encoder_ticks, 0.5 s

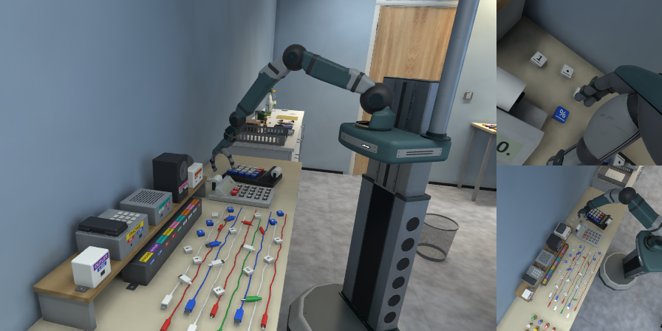R joints 41 62 83 14 -1, 530 -383 888, -21 17 -96, 74 -62 -27, 82, tips 15 0 125, 24 95 126, 6 98 126. Torso joints 776. Base. Camera 846 963 1373, -29 -90 -32, -96 29 5
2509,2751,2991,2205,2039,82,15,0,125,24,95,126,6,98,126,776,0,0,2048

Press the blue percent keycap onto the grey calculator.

2507,2827,3042,1878,2008,52,15,13,125,24,79,126,6,80,125,776,0,0,2048
